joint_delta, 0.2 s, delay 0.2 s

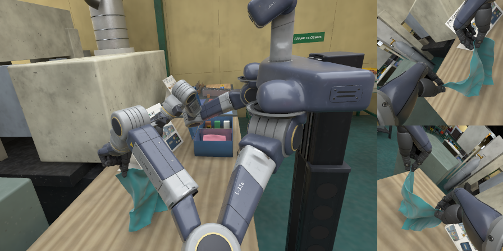R joints 8 69 -60 108 33 -105 56, 464 29 256, 10 3 -99, 96 25 11, 0, tips 17 41 124, 21 56 126, 4 49 126, -12 47 122, -27 49 109. L joints 55 67 -56 105 72 -82 0, 504 188 260, 10 -7 -99, -79 60 -12, 0, tips 14 -40 126, 17 -52 126, 6 -45 63, -10 -43 56, -22 -42 51. Torso joints 596. Base. Camera 192 706 603, 18 -92 -35, -98 -16 -8

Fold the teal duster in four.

R525523540533541479467501t500518492i499489496m500494497r500500500l500500500 L504536512574470473644500t502477492i503521491m500500500r500500500l500500500 B500500500
